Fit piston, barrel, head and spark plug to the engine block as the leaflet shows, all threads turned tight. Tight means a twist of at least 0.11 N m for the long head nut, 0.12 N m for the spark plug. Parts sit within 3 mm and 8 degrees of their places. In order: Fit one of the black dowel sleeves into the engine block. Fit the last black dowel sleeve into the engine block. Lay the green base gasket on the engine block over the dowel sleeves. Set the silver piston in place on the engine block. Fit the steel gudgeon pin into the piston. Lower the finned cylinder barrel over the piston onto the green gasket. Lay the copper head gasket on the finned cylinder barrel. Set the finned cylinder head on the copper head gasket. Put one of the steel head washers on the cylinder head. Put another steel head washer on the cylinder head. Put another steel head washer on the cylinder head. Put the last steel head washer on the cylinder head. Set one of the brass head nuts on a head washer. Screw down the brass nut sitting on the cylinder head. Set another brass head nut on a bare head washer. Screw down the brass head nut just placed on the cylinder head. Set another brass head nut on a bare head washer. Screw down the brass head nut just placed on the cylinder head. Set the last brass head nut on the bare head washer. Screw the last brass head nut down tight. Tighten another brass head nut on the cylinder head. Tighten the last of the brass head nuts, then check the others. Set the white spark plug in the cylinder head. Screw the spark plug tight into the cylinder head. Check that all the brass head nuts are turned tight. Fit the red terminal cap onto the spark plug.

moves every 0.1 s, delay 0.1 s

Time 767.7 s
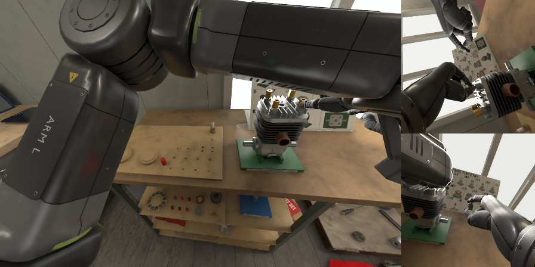C539 R591555306468582547530462587000t533578594i529610621m505540564r490538559l478537555e623519188 L563540321481556581403500477000t516459623i518448625m507455563r490458556l478458551e473501302 E525530

L496501505500507500500
Li504521490
L497500505t502481492
hold
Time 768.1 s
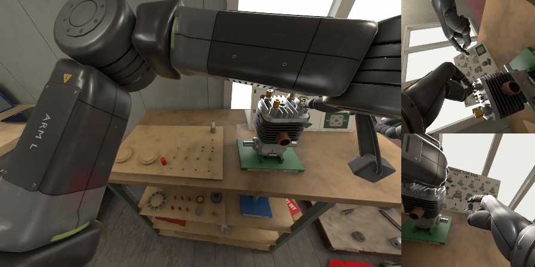C539 R591555306468582547530462587000t533578594i529610621m505540564r490538559l478537555e624519188 L563540321489556582401501486000t516460623i517449625m507455563r490457556l478458551e471502304 E525530

hold
hold
L498500502500497500500t501481492i504520490
L499499499500495500500t500490496i502511495m500501503r500501502l500501501
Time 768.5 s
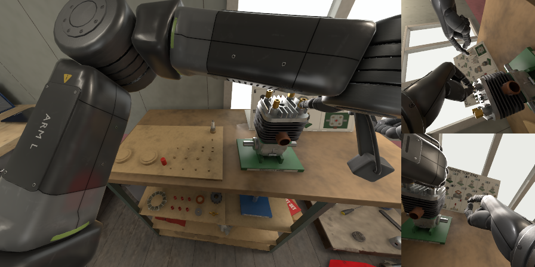C539 R591555306468582547530462587000t533578594i529610621m505540564r490538559l478537555e624519188 L563540321489556582401500486000t516460623i517449625m507455563r490457556l478458551e470502304 E525530

L500499499500491500500t500504500i500494499m500502507r500501504l501502505
L500500499500488500500t499513501i498484500m500500508r500502508l500501505e519495487
L500500500500488500500t499515501i498483500m500500507l500501504
L500499500501491500500t499513501i498485501m500500505r500500504
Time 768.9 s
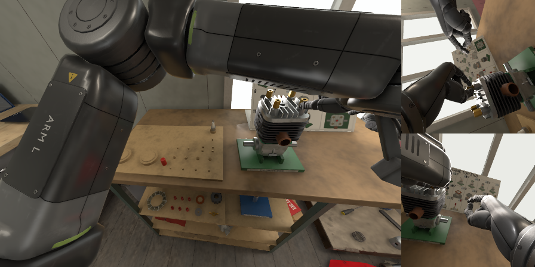C539 R591555306468582547530462587000t533578594i529610621m505540564r490538559l478537555e624519187 L563540321476556579404500471009t515470624i515436625m507456571r490460563l478460556e477500299 E525530

L499499499500495500500t500505500i500495500m499500502r500500502l500500502
Lt500501500i500500501m499500501r500500502l500500502
Lt500499500i500502500
Lm500500501
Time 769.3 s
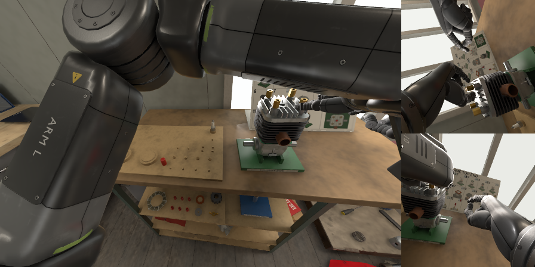C539 R591555306468582547530462587000t533578594i529610621m505540564r490538559l478537555e624519187 L563540321472556578406500467015t515474624i515432625m506457574r490460566l478460559e479500298 E525530

Ll501500501
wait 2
L498499502500503500500t500498500i500502500
L497499504500505500500t501491498i501508498m500500498r500500499l500500499
L496499505500506500500t500497500i500503500m500499500r499500500l500501500
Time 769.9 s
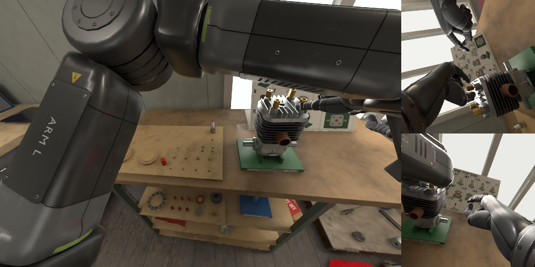C539 R591555306468582547530462587000t533578594i529610621m505540564r490538559l478537555e624519187 L563540321474556579405500469013t515473624i515433625m506457574r490460566l479460559e478500299 E525530

L496499504500505500500t500502501i500498501m500500501
L497499502500504500500i499496501m500500501r500500501
hold
hold
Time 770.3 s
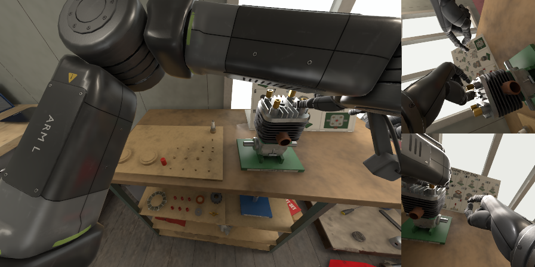C539 R591555306468582547530462587000t533578594i529610621m505540564r490538559l478537555e624519187 L563540323479556580403500475013t515473625i515433625m506456574r490460566l479461559e474501301 E525530

hold
L498498499t500493500i500504500
L498498500
Lt500493500i500505500
Lt500494500i501505500
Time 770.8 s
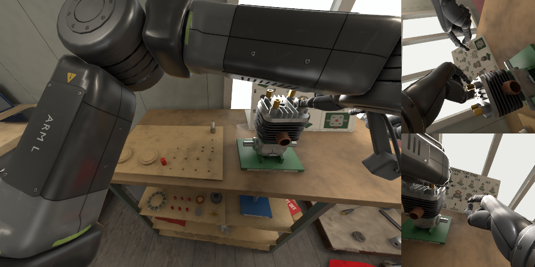C539 R591555306468582547530462587000t533578594i529610621m505540564r490538559l478537555e624519187 L563540323479556580403500475006t515467625i515437625m506457574r490460566l479461559e474501301 E525530

Lt500499499i501505500
Lt500500499i501505500
Lt500492498i500505498r500500499
Lt501483495i501512495m500500497r500500497l500499498
Lt502475491i503519492l501500497
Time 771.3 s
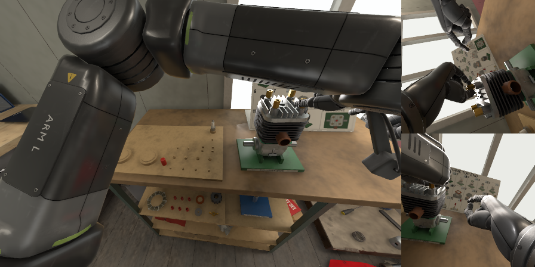C539 R591555306468582547530462587000t533578594i529610621m505540564r490538559l478537555e624519187 L563540323479556580403500475002t515466625i516441625m506456574r490460566l479461559e474501301 E525530

Lt503475490i504520491m500500497r500500497l501500497
Li504521491m500500497r500500497l501499497
Lm500500497r500500497l501500498
L499499499m500500497r500500497l500500498
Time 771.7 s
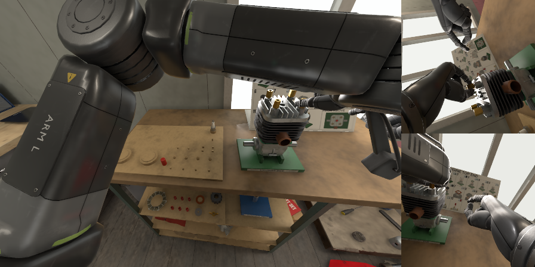C539 R591555306468582547530462587000t533578594i529610621m505540564r490538559l478537555e624519187 L563540323479556580403500475000t516464624i518441625m506456570r490460562l479460555e474501301 E525530

Lm500500497r500500497l500500498
hold
L499499499500502500500m500500497r500499498l500499498
L498499499500505500500
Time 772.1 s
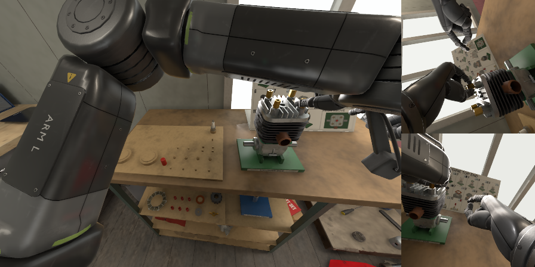C539 R591555306468582547530462587000t533578594i529610621m505540564r490538559l478537555e624519187 L563540323480556581403500476001t516464624i518441625m506456566r490460558l479460553e474501301 E525530

L497499499500509500500m500500497r500499498
L497499499500512500500
L497499498500512500500m500499498r499499499l500499499
L497500499500510500500
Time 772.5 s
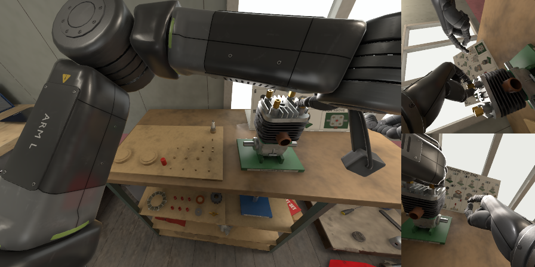C539 R591555306468582547530462587000t533578594i529610621m505540564r490538559l478537555e624519187 L563540323491556583401500490000t517464624i518441625m506456563r490459557l479459551e468502305 E525530

L498500499500507500500
Lt502478491r500498499
hold
hold
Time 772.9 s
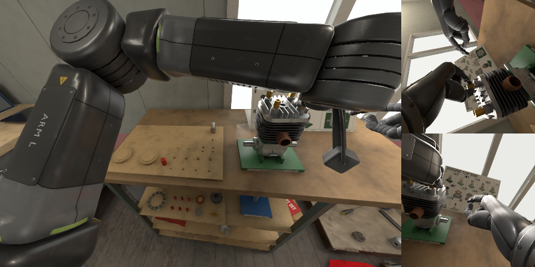C539 R591555306468582547530462587000t533578594i529610621m505540564r490538559l478537555e624519187 L562540323496555583400500496001t517463624i518440625m506455562r490457556l478459551e466503306 E525530

L499499499500504500500e494499501
L498499499500508500500
L497499499500510500500
L497500499500510500500
hold
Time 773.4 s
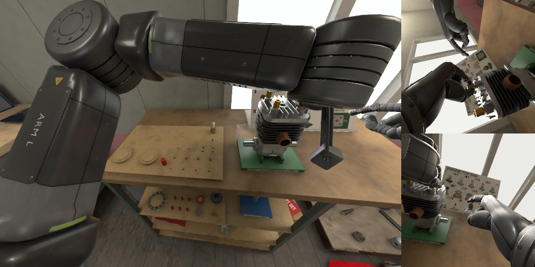C539 R591555306468582547530462587000t533578594i529610621m505540564r490538559l478537555e624519187 L562540323503555583400500504001t517463624i518440626m506455562r490457556l478459551e462504308 E525530

hold
L499500499499501500500
hold
hold
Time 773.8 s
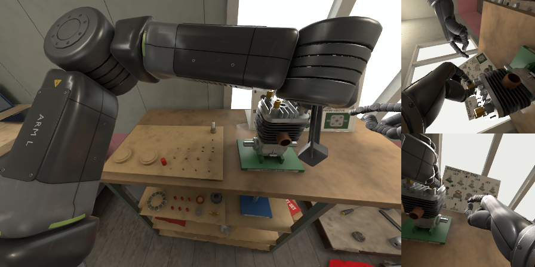C539 R591555306468582547530462587000t533578594i529610621m505540564r490538559l478537555e624519187 L562540323508556583400500509000t518463624i518440626m506455562r490457556l478459551e460505309 E525530

L499499499t500489497i500512496
Lt500501500i500501500
L500498499i500499500
L499497500t500501500i501499500
L499492500t500501500i500498500
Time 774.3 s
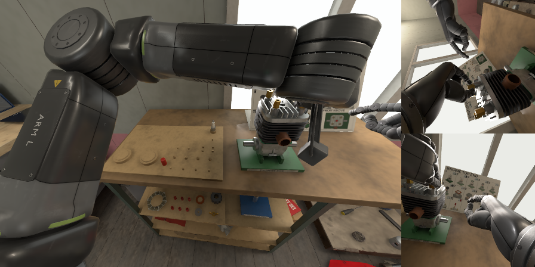C539 R591555306468582547530462587000t533578594i529610621m505540564r490538559l478537555e624519187 L562540323508556582400500510004t517466624i517438626m506455562r490457556l478459551e460505309 E525530

L497486501t500501500i500497500
L494481503499498499500t499509500i499492500m500501504r500502504l500500502
L488479508497496498500t498511499i498494499m500501506l500501503
L477481518494492496500t498508500m500500506r500502507l501502506e481497500
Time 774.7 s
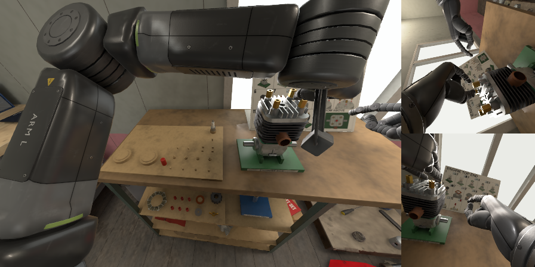C539 R591555306468582547530462587000t533578594i529610621m505540564r490538559l478537555e624519187 L560533324507557582400501507014t517473624i517432626m506456566r490458559l478459553e457503308 E525530

L467486528491488495500t499503500i499499500m500500506r500500504e472500503
L459490535488485493500t499500500m500500506r500500504l500500503e468506506
L457493537487484492500m500500502l500500502e468508506
L459499536486483492500m500500502r500500502
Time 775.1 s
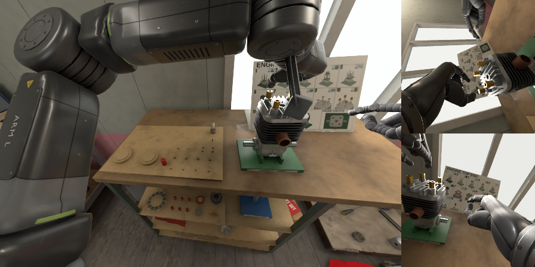C539 R591555306468582547530462587000t533578594i529610621m505540564r490538559l478537555e624519187 L546530337498569573401510488018t515476624i516430626m506456572r490459564l478460558e445505310 E525530

L462505533486483493500m500500502
L467515528486483493500r500501501l500500501
L470522525487482492500r500501501
L473528523486482492500
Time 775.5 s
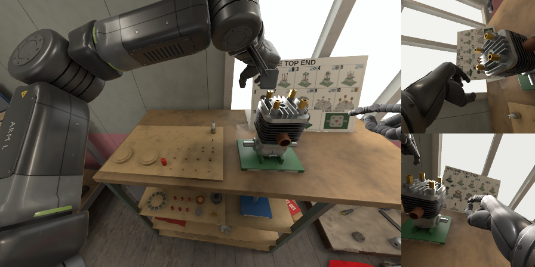C539 R592555306468582547530462587000t533578594i529610621m505540564r490538559l478537555e624519187 L534534347491581558407515466017t515476624i516430626m506456574r490459565l478461559e438509312 E525530

L475530522486483492500e486514505
L475531522486483492500
L475531521487483492500
L475532521487483493500
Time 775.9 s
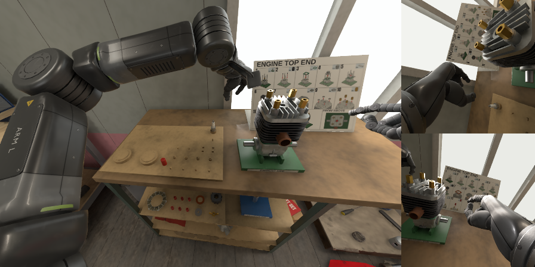C539 R591555306468582547530462587000t533578594i529610621m505540564r490538559l478537555e624519187 L522549356489593536422515439018t515476624i516430626m506456574r490460566l478461559e430517315 E525530

L475532521487483493500
L475532522486482492500
L475531521486483492500
L476530520487484493500e489515502
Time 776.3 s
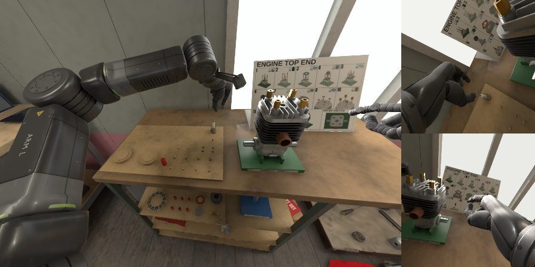C539 R591555306468582547530462587000t533578594i529610621m505540564r490538559l478537555e624519187 L514561363492598518438510422018t515476624i516430626m506456574r490460566l478461559e426524316 E525530

L478528518488485493500
L483522514491488494500
L487516510494492496500
L493507505497496498500
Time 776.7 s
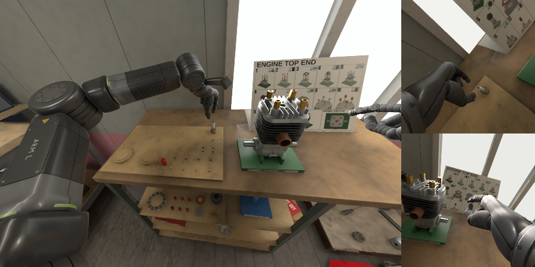C539 R591555306468582547530462587000t533578594i529610621m505540564r490538559l478537555e624519187 L506572370500600501456501410018t515476624i516430626m506456574r490460566l478461559e422531317 E525530

hold
hold
L500498499
hold
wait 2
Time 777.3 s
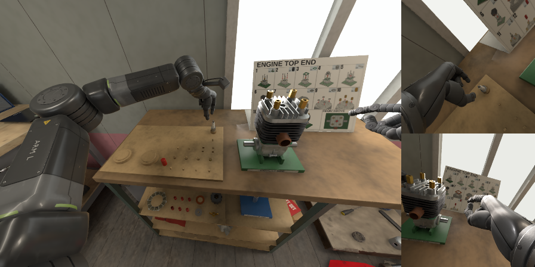C539 R591555306468582547530462587000t533578594i529610621m505540564r490538559l478537555e624519187 L506573371500600500457500410018t515476624i516430626m506456574r490460566l478461559e422531317 E525530

L505506496
L511515493
L510521493
L504521497
L500519499
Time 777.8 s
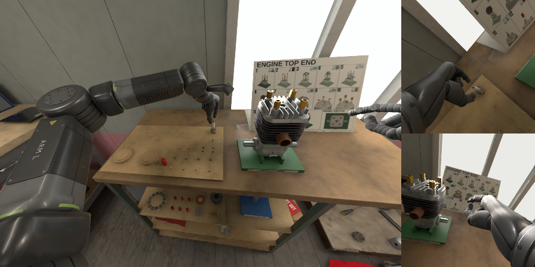C539 R591555306468582547530462587000t533578594i529610621m505540564r490538559l478537555e624519187 L509579369500600500457500410017t515476624i516430626m506456574r490460566l478461559e423534319 E525530

L499517499
L499511499e502501501
Le501498500
hold
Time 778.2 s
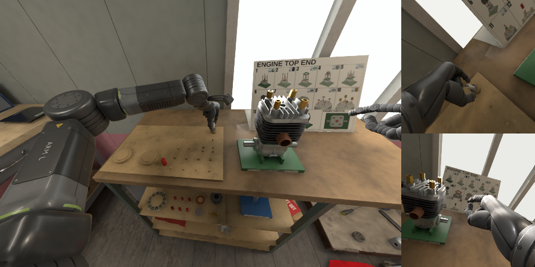C539 R591555306468582547530462587000t533578594i529610621m505540564r490538559l478537555e624519187 L509585369500600500457500410017t515476624i516430626m506456574r490460566l478461559e423535319 E525530

hold
hold
hold
Lt500498500i499504499
Lt500496500i500506499
